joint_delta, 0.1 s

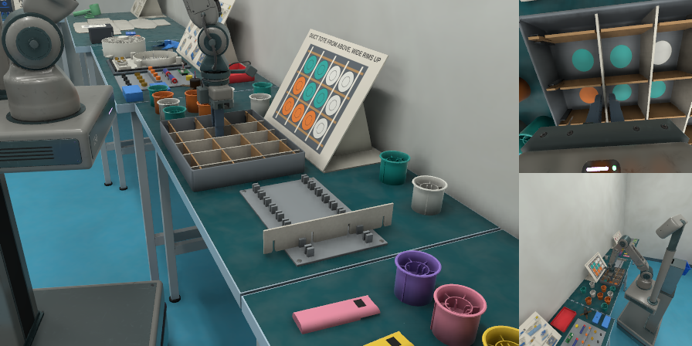R joints -19 33 -10 129 18 19 -22, 439 66 798, 0 0 -100, 26 -96 0, 13. Torso joints 493. Base. Camera 423 -1113 1236, 9 90 -43, 99 -10 -1

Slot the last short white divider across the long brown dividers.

R487472485502489525510500 B500500500
